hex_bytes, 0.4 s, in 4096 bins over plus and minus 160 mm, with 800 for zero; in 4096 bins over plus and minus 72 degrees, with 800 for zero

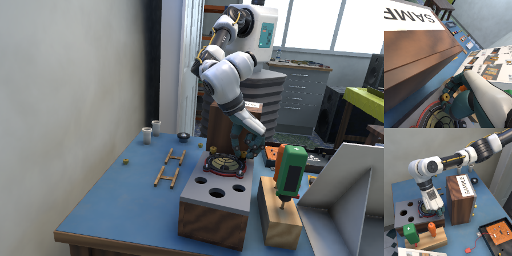R 164 318 650, -7 100 0, 99 7 9, 14, tips 14 33 123, 24 64 125, 6 61 124, -10 43 56, -22 42 51. Base. Camera 456, 2 36 93, 100 -7 0

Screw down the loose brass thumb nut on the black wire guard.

8078037FB7FC7FF7D1D8F800800800800800800800800800800800800800800800800800800
